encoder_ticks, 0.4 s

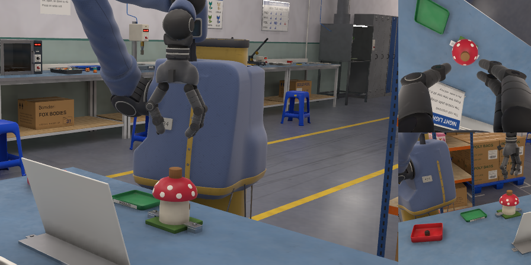R joints 137 -1 -106 92 -71 46 87, 633 229 1061, 0 0 -100, -13 99 0, 59, tips 0 -42 176, 15 40 178, -15 40 178. Torso joints 458. Camera 1955 883 1309, -90 -40 -17, -41 91 3
3601,2034,841,3092,1244,2567,3038,59,0,-42,176,15,40,178,-15,40,178,458

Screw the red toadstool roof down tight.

done
